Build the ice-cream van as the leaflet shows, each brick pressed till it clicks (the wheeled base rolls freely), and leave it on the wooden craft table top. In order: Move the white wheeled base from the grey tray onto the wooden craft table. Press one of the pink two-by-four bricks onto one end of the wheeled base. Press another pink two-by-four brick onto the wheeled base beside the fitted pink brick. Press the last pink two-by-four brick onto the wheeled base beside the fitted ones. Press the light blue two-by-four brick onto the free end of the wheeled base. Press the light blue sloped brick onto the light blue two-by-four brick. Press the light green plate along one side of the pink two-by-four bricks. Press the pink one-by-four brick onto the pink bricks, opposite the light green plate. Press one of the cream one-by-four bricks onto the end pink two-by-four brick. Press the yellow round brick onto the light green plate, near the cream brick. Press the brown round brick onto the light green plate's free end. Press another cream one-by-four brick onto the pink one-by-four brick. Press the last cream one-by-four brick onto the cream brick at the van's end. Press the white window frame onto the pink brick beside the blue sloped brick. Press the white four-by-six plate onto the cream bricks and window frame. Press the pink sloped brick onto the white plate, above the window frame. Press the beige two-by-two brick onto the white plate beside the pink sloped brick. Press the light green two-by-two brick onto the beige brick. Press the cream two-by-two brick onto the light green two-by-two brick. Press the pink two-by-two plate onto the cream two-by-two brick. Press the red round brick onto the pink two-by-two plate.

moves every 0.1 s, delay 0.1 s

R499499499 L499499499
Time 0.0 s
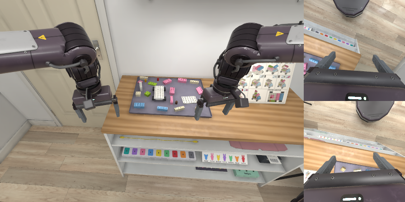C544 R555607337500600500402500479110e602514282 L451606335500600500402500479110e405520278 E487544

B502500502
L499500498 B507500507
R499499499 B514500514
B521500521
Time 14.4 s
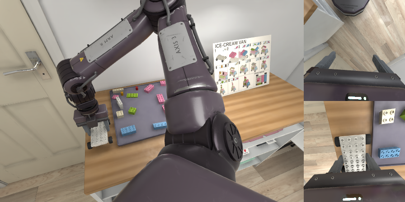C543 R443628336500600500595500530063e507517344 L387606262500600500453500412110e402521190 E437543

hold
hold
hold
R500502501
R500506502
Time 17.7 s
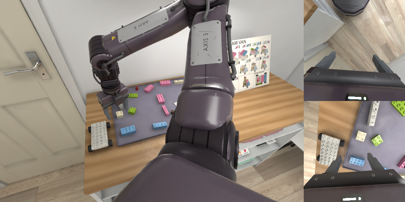C543 R465617356500600499571501570076e533516344 L387606262500600500453500412110e401521190 E437543

R533498527501481499500
R533500527501481499500
R533500527501481500500
R533501527500481500500
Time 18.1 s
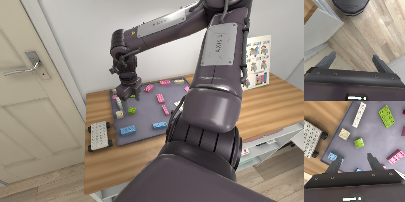C543 R478617367500600500551500586076e541516342 L387606262500600500453500412110e401521190 E437543

R533501527500481499500
R533502526501481500500
R533503526501482500500
R533505526500482500500
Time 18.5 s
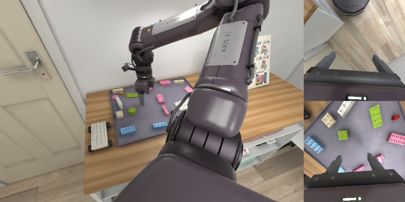C543 R492618380500600500524500597076e546515338 L387606262500600500453500412110e401521190 E437543

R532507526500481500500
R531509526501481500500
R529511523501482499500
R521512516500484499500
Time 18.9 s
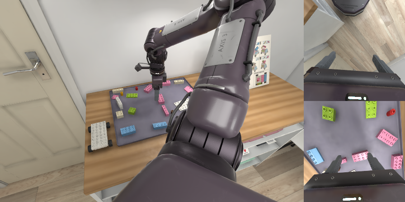C543 R508623393500600500492500600076e546514338 L387606262500600500453500412110e401521190 E437543

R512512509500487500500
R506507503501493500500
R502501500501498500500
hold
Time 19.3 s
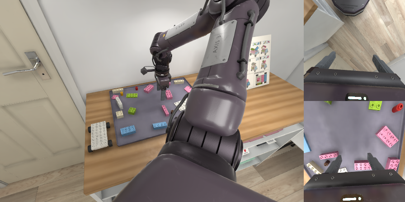C543 R511627395500600500480500598076e545515339 L387606262500600500453500412110e401521190 E437543

hold
R506493503
R513488508500501500500
R523491515
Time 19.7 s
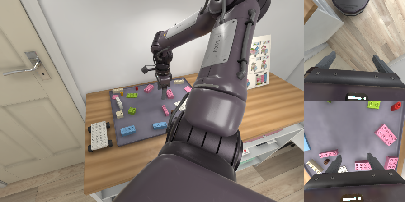C543 R513625397500600500480500598076e545515339 L387606262500600500453500412110e401521190 E437543

R530498521500501500500
R526506518500501500500
R517510512500501500500
R509506505
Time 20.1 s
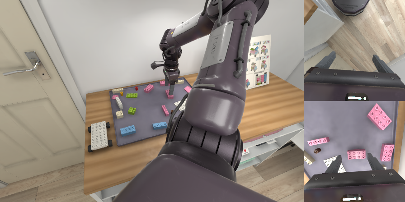C543 R524626405500600499482501598076e544516340 L387606262500600500453500412110e401521190 E437543

hold
hold
hold
R500503500
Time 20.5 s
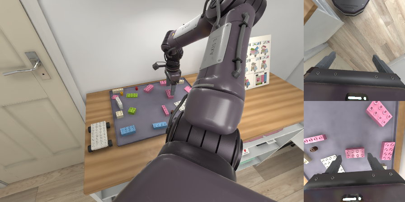C543 R525627406500600500482500598076e545517341 L387606262500600500453500412110e401521190 E437543

R500509501
R500515500
R501517499
R501512498
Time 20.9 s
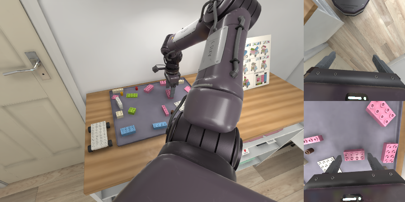C543 R525632406500600499482501598076e544520342 L387606262500600500453500412110e401521190 E437543

R500506498
R500503499
hold
hold
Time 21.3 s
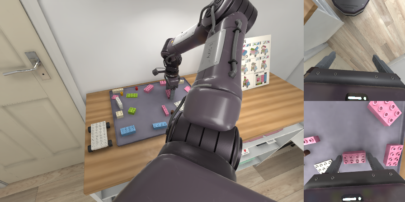C543 R525635406501600500482500598076e544522344 L387606262500600500453500412110e401521190 E437543

R500499498500500500460
R500499498500500500460
R501499498500500500460
hold
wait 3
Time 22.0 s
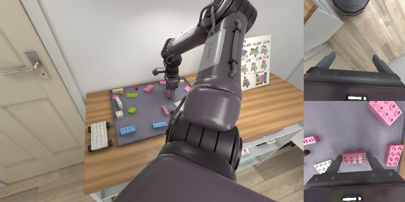C543 R525635406501600499482501598076e544523344 L387606262500600500453500412110e401521190 E437543

R500498499501500500460
R500498499501500500490
R500499498500500501490
R500498498500501501490
